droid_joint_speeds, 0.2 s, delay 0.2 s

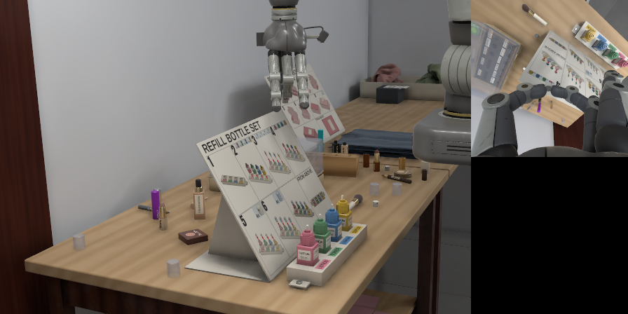R joints -64 6 -41 114 -15 72 -118, 452 185 305, 0 1 -100, -48 87 1, 6, tips 0 -17 158, 30 108 171, 0 12 160, -30 97 176. Torso joints 749. Base. Camera -167 1629 543, 45 -86 -24, -89 -46 -3

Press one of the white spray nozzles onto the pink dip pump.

[-0.42, 0.15, 0.02, -0.04, 0.15, -0.08, 0.06, 1.00, 0.000, 0.000, 0.000, 0.000, 0.000, 0.000, 0.000, 0.000, 0.000, 0.000, 0.000, 0.000, 0.004, 0.000, 0.000, 0.00]
